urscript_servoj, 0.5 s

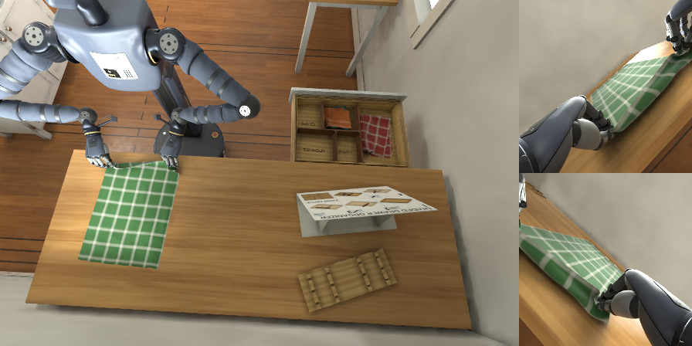R joints 67 53 -124 137 -26 -76 106, 399 -135 177, 41 11 -91, 88 23 42, 0, tips 15 43 126, 21 53 126, 3 48 126, -12 47 122, -28 49 109. L joints 56 57 -114 138 -29 -71 99, 384 132 177, 40 -13 -91, -87 27 -42, 0, tips 15 -38 125, 21 -51 126, 4 -47 126, -13 -46 122, -28 -49 109. Torso joints 743. Base. Camera 746 539 1202, -30 0 -95, -3 100 1
servoj([1.1665, 0.9169, -2.1656, 2.3867, -0.4598, -1.3199, 1.8555]) # right
rq_move(255) # right
set_thumb([0.015, 0.043, 0.126]) # right
set_index([0.021, 0.053, 0.126]) # right
set_middle([0.003, 0.048, 0.126]) # right
set_ring([-0.012, 0.047, 0.122]) # right
set_little([-0.028, 0.049, 0.109]) # right
servoj([0.9846, 0.9923, -1.9938, 2.4119, -0.5038, -1.2360, 1.7269]) # left
rq_move(255) # left
set_thumb([0.015, -0.038, 0.125]) # left
set_index([0.021, -0.051, 0.126]) # left
set_middle([0.004, -0.047, 0.126]) # left
set_ring([-0.013, -0.046, 0.122]) # left
set_little([-0.028, -0.049, 0.109]) # left
set_torso([0.743])
set_base([0.000, 0.000, 0.0000])

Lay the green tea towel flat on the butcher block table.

servoj([1.1389, 0.9203, -2.1738, 2.4058, -0.4912, -1.3465, 1.8513]) # right
set_thumb([0.016, 0.064, 0.118]) # right
set_index([0.020, 0.041, 0.122]) # right
set_middle([0.004, 0.042, 0.123]) # right
servoj([0.9599, 0.9976, -2.0016, 2.4268, -0.5341, -1.2539, 1.7258]) # left
set_thumb([0.017, -0.058, 0.118]) # left
set_index([0.020, -0.040, 0.122]) # left
set_middle([0.005, -0.043, 0.123]) # left
set_ring([-0.013, -0.047, 0.122]) # left
